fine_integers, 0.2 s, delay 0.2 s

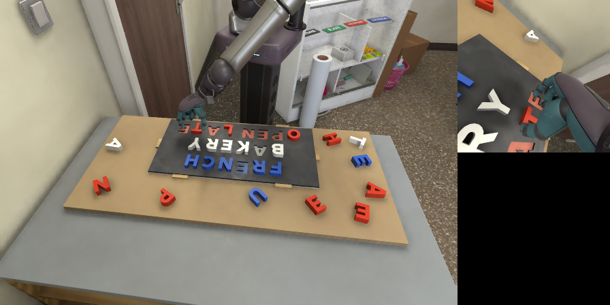R 461 -2 68, 0 0 -100, 40 -91 0, 38, tips 15 11 124, 15 83 125, 6 44 72, -10 41 63, -21 39 58. Base. Camera 1029 491 682, -60 -36 -71, -50 86 -2
46084,-245,6813,-30735,-6479,20,3763,1473,1056,12428,1468,8266,12539,636,4372,7229,-962,4108,6270,-2133,3894,5781,0,0,0

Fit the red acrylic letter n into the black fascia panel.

56358,-3740,7321,-30049,-9362,4,3806,1455,1005,12425,1466,8353,12536,637,4391,7429,-959,4105,6562,-2086,3880,5897,0,14,0
